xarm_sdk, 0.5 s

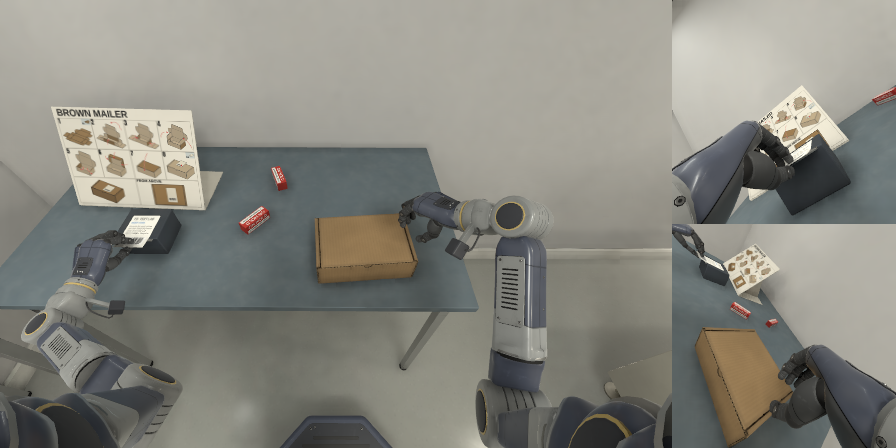R 521 -174 179, 20 16 -97, 74 62 26, 32, tips 15 23 125, 21 70 125, 4 70 126, -12 71 122, -27 73 109. L 547 545 82, 79 0 -61, -61 1 -79, 2, tips 15 -39 125, 21 -55 126, 4 -56 126, -13 -53 122, -27 -53 109. Base. Head 0 50. Camera 110 1 691, 64 0 -77, 0 -100 0
right.set_servo_cartesian([521.0, -174.4, 179.3, 165.1, 0.2, 129.7])
right.set_gripper_position(283)
right.move_thumb(14.9, 23.2, 124.7)
right.move_index(21.0, 70.0, 125.1)
right.move_middle(4.1, 70.4, 125.5)
right.move_ring(-12.2, 70.7, 121.6)
right.move_little(-27.4, 72.7, 109.3)
left.set_servo_cartesian([546.8, 544.5, 82.1, -127.8, 0.3, -90.1])
left.set_gripper_position(18)
left.move_thumb(15.0, -38.8, 125.3)
left.move_index(21.1, -55.2, 125.9)
left.move_middle(3.9, -56.3, 125.6)
left.move_ring(-12.9, -53.3, 121.9)
left.move_little(-27.5, -53.0, 109.5)
base.move(0.0, 0.0, 0.0)
head.move(0.1, 50.0)

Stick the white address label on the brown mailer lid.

right.set_servo_cartesian([521.3, -174.5, 179.2, 165.1, 0.1, 129.7])
right.set_gripper_position(282)
right.move_thumb(15.0, 23.2, 124.7)
right.move_index(21.0, 69.6, 125.2)
right.move_middle(4.1, 69.5, 125.1)
right.move_ring(-12.2, 70.6, 121.6)
right.move_little(-27.2, 73.4, 109.2)
left.set_servo_cartesian([547.9, 544.8, 88.6, -127.9, 0.2, -90.1])
left.set_gripper_position(0)
left.move_thumb(16.8, -58.6, 117.8)
left.move_index(20.0, -45.9, 122.1)
left.move_middle(4.7, -48.2, 123.1)
left.move_ring(-12.1, -49.6, 120.9)
left.move_little(-27.5, -51.3, 109.5)
base.move(0.0, 0.1, 0.0)
